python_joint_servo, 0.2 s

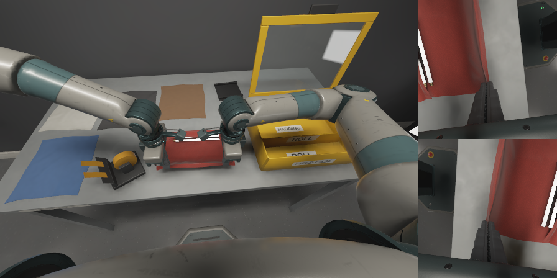R joints 71 32 -86 134 -106 97 13, 405 -99 912, 0 1 -100, 100 -3 0, 2. L joints 100 30 -120 134 -102 66 12, 415 124 912, 0 0 -100, -100 3 0, 2. Torso joints 747. Base. Head -6 54. Camera 128 -7 1462, 58 -6 -82, -10 -100 0
right.servo_j([1.240, 0.551, -1.497, 2.339, -1.853, 1.685, 0.219])
right.gripper.move(0.002)
left.servo_j([1.743, 0.526, -2.088, 2.334, -1.772, 1.156, 0.209])
left.gripper.move(0.002)
torso.move(0.747)
base.move(0.000, 0.000, 0.000)
head.move(-0.099, 0.949)

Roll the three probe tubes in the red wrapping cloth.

right.servo_j([1.325, 0.556, -1.438, 2.281, -1.735, 1.701, 0.158])
right.gripper.move(0.004)
left.servo_j([1.834, 0.540, -2.048, 2.270, -1.616, 1.165, 0.083])
left.gripper.move(0.000)
torso.move(0.744)
